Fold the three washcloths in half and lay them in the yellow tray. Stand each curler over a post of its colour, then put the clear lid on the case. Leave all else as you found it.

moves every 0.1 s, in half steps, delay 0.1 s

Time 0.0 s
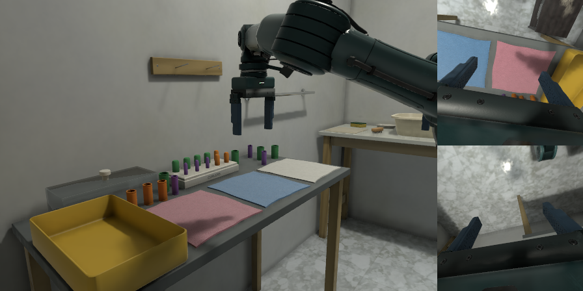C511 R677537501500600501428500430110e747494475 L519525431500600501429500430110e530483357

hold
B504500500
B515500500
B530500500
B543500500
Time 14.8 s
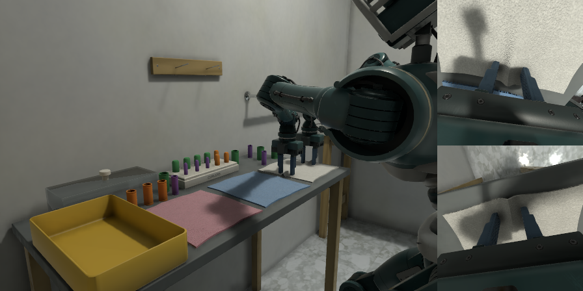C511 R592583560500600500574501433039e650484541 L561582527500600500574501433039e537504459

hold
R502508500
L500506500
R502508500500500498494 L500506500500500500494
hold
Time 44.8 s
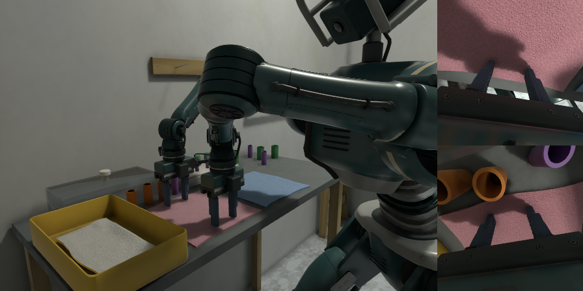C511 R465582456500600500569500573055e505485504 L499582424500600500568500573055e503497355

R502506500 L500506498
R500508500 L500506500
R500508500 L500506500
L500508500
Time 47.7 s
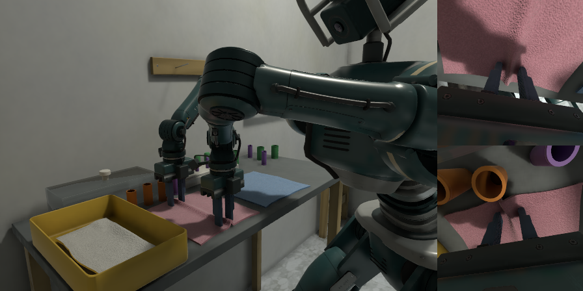C511 R465582455500600499569501573029e505485503 L498583424500600500568500573028e503498355

hold
R500502500500500500503 L500502500500500500503
hold
R500504500500500500490 L500502500500500500492
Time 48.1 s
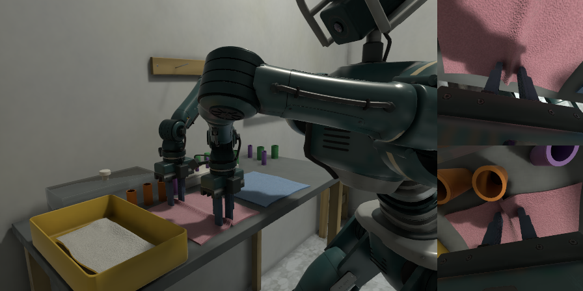C511 R465582455500600499569501573029e505485503 L498582424500600500568500573028e503498355

R500504500500500500490 L500502500500500500490
R500504500500500500490 L500504500500500500490
hold
R500506502500500498496 L500504500500500500497
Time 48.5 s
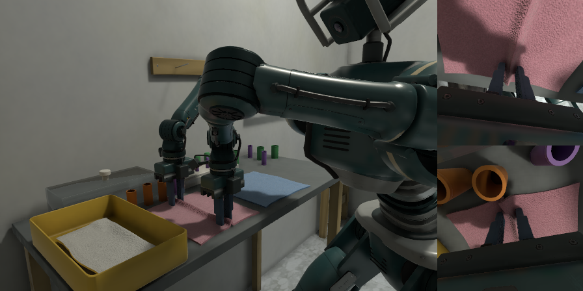C511 R465582455499600499569501573021e505485503 L498583424499600500568500573020e503498355

hold
hold
hold
R500504502500500500492 L500504500500500498493
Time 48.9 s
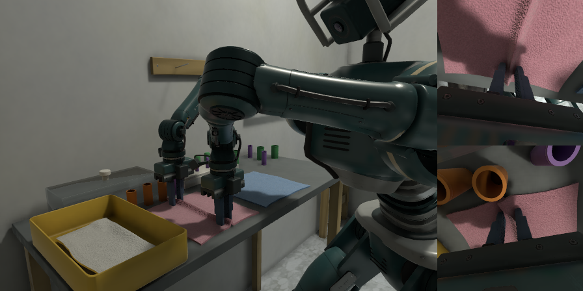C511 R465582455500600499569500573018e504485503 L498583424499600500568500573018e503498355

hold
hold
hold
R500506500500500500497 L500504500500500500496
R500506500500500500497
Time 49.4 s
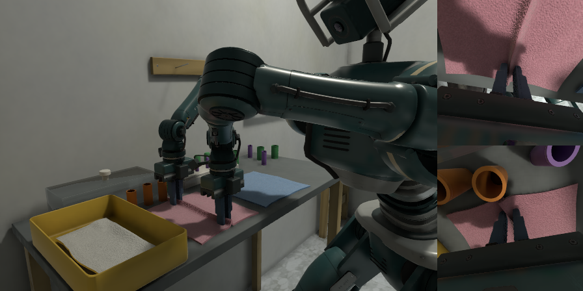C511 R465582455500600499569501573011e505485503 L498583424500600500568500573012e503498355

R500504500500500500496 L500504500500500500497
hold
hold
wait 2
R498504500500500500490 L500504500500500500490
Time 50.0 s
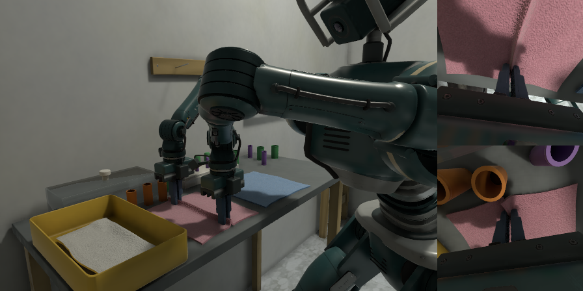C511 R465582455500600499569501573005e505485503 L498583424500600500568500573005e503498355

hold
hold
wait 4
R500502500 L500498500
R500496500502500500500 L500494498498500498500
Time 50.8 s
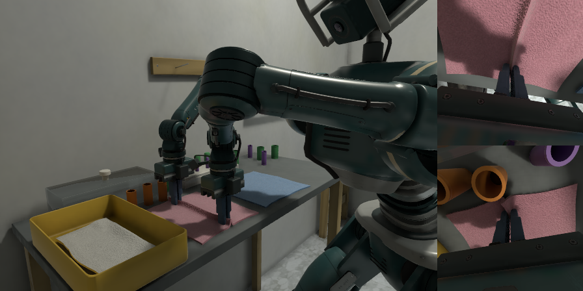C511 R465582455500600499569501573004e505485503 L499583424500600500568500573004e503498355

R500490498 L502488498
R502482496 L502480498
R503476494 L502476496
R502470496 L503472494
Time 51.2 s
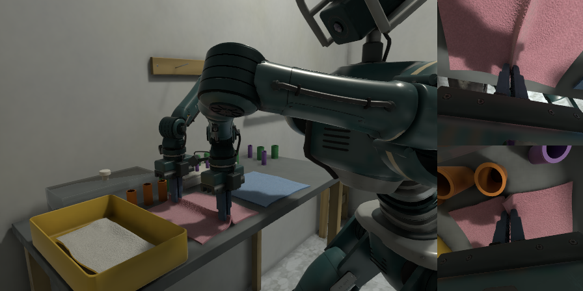C511 R466579455500600500569500573004e506483503 L499579423500600500568500573004e503496354

R502466496 L504466496
R504462496 L504462496
R502460496 L502460496
R500460498 L500460498
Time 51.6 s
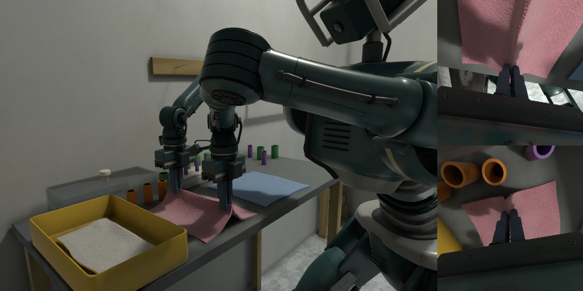C511 R466572454500600500569500573004e508480504 L500571423500600500568500573004e504492352

R498460498 L500460500
R498458500 L498460500
R498458500e513492510 L498458500
R498458498 L498458500
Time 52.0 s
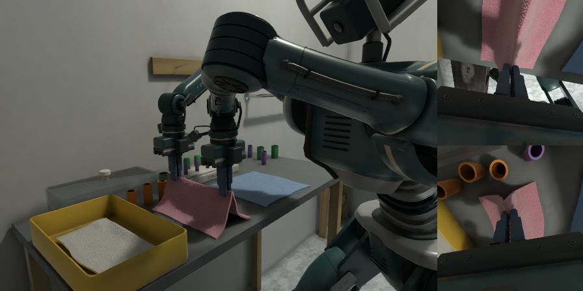C511 R466561454500600500568500573004e511476505 L500561423500600500568500573004e506487350

R498460498 L498460498
R498460498 L496460498
R496460498498500500500 L496460498
R496460498 L494460497498502502500
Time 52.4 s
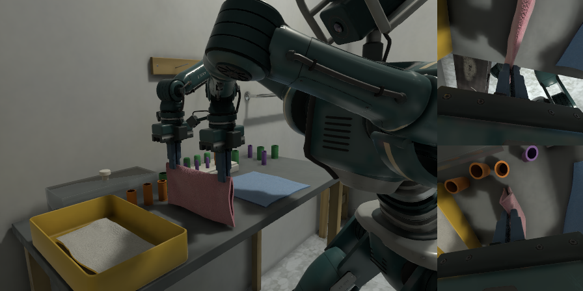C511 R466553453500600500568500573004e513473506 L499553422501600500568500573004e507484349

R494462501498504502500 L488462497498506504500
R492462503498506502500 L484464496498506504500
R489464505498508504500 L480464496496508504500
R489464505495510505500 L476464495493510505500
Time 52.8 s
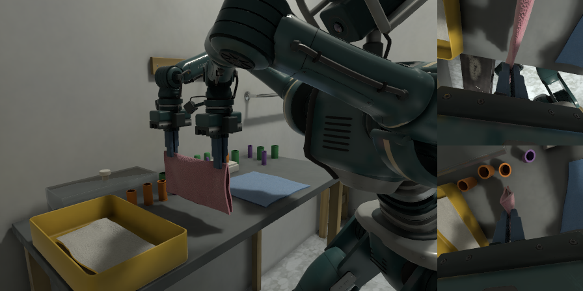C511 R464544454498600498571503570004e517470506 L496544421498600498571503570004e509480349

R489468507495512505500 L476468495495510505500
R489474507495510505500 L478474495495510505500
R492478503496508504500e507502511 L481480494495510505500
R494482503496508504500 L484482496498508504500
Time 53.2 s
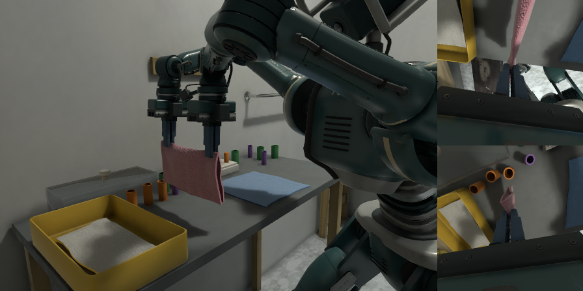C511 R462537455494600495576508564004e519469509 L491537420494600494576508564004e510477350

R494488503498506504500 L486486496498506504500
R496492502500504502500 L490490499
R496496500 L496496500498502502500
R498498500
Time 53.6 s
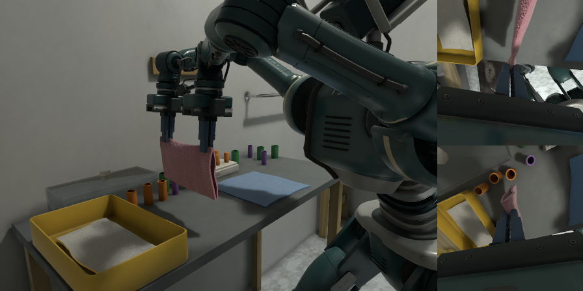C511 R461536455492600494578510562004e520469509 L489535420492599493578510562004e511477350

L500500500
hold
B500500501
B500500510
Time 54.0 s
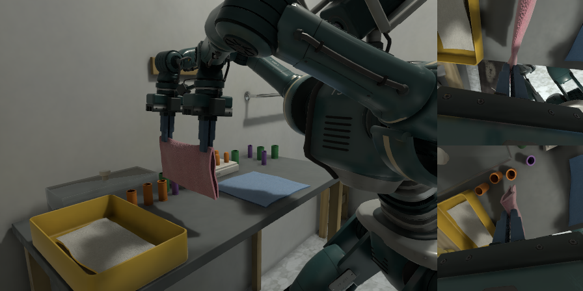C511 R461535455492600494578510562004e520469509 L489535420492599493578511562004e511476350

B500500526
B500500543
B500500555
B500500561
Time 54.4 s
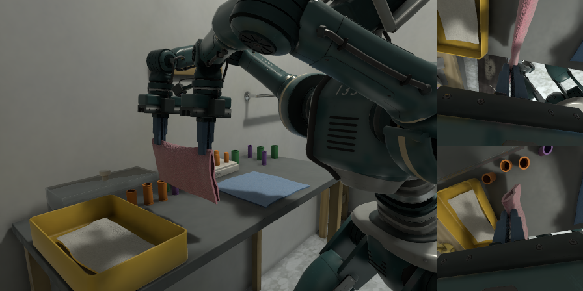C511 R457535443493600493572510569004e513469504 L489535411493599492572511569004e515476345

B500500559
R500500500498500502500 B500500551
B500500537
B500500519
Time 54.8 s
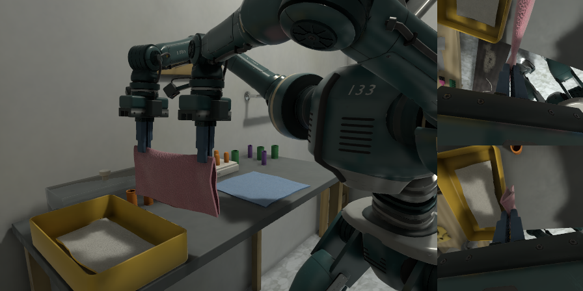C511 R453535420494599492558511580004e495469488 L490535393494599491558511580004e529477332

hold
hold
hold
hold
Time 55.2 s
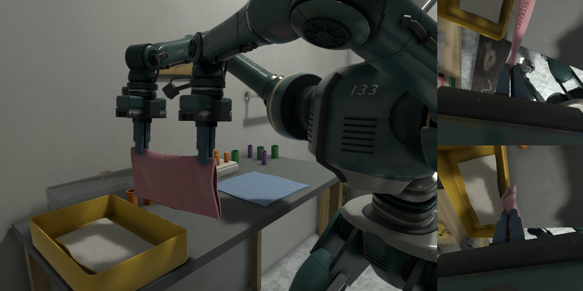C511 R453535419494599491558511581004e495469487 L490535393494599491558511581004e530477332

hold
hold
hold
hold
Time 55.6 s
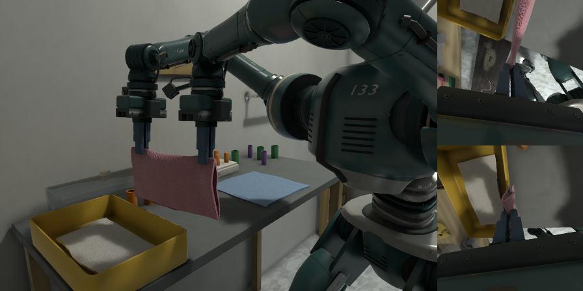C511 R453535419494599491558511581004e495469487 L490535393494599491558511581004e530476332

hold
hold
hold
hold
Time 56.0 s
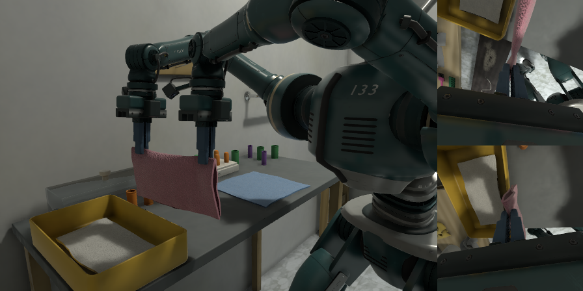C511 R453535419494599491558511581004e495469487 L490535392494599491558511581004e530476332

hold
hold
hold
hold
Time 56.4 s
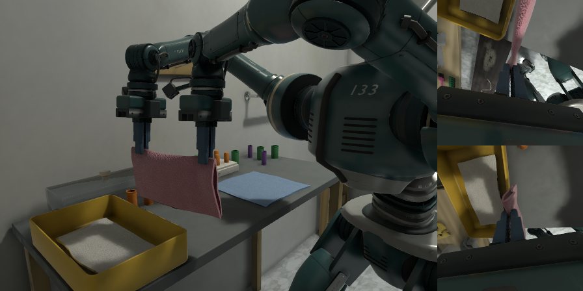C511 R453535419494599491558511581004e495469487 L490535392494599491558511581004e530477332

hold
hold
hold
hold
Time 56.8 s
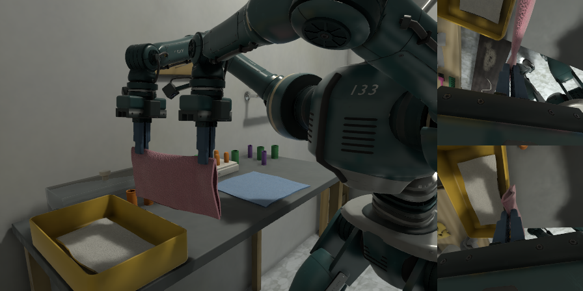C511 R453535419494599491558511581004e495469487 L490535392494599491558511581004e530477332

hold
hold
hold
hold
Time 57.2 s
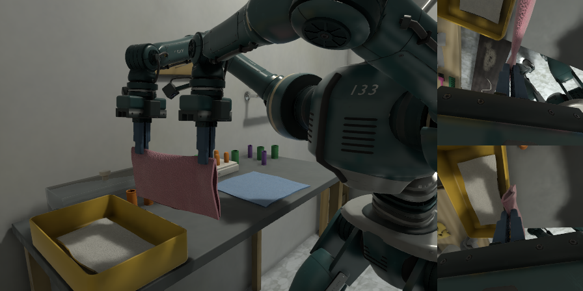C511 R453535419494599491558511581004e495469487 L490535392494599491558511581004e530477332

hold
hold
hold
hold
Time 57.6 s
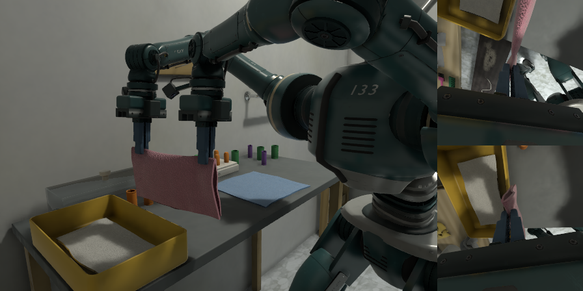C511 R453535419494599491558511581004e495469487 L490535392494599491558511581004e530477332

hold
R494498501498500502500 L494500499498500502500
R486498500496500504500 L486500496498500504500
R478498499493502505500 L476498495493502505500
R472498499491504507500 L467496492491504507500
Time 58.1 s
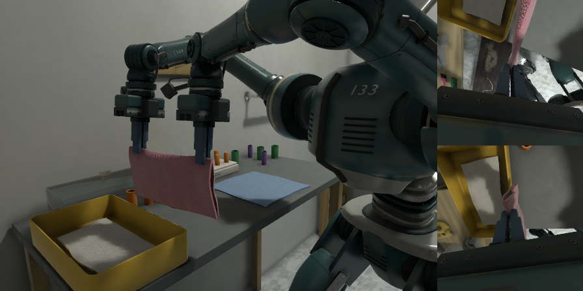C511 R450535419491599488558514580004e495470488 L487535392492599488558514580004e530476334

R464496498489504509500 L459496491489504511500
R458496497487506511500 L453498488487504511500
R456498495484506512500 L451498486484506512500
R457498493484504512500 L452498484486506513500
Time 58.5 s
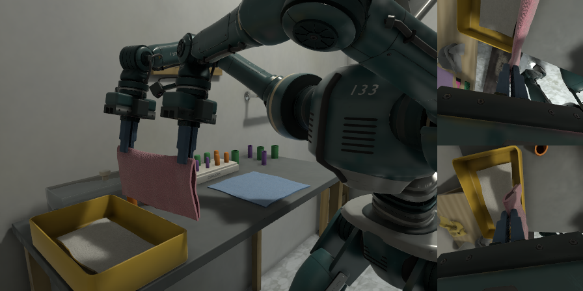C511 R443534418485597481560525576004e494471489 L479534390485597480559524577004e529476338

R457498489487504511500 L452498482486506513500
R457500487487506511500 L452500482487506511500
R457502489486506513500 L452502482487506511500
R457502489486506513500e490516503 L452502482486506513500
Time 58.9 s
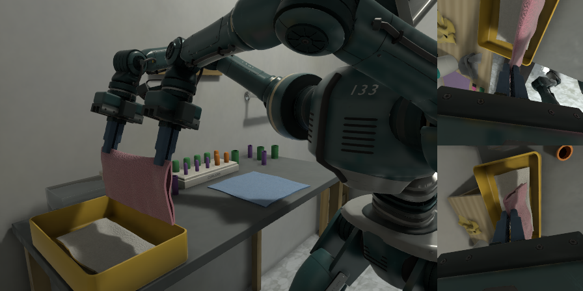C511 R433534415476593472560537571004e493473490 L468534386476593472560537571004e528477342

R457502487486506513500e488518499 L452504480486506513500
R458504483488504513500 L454504477486504513500
R462504477489502511500 L459504473489502511500
R465504472489502511500 L463506471489502511500
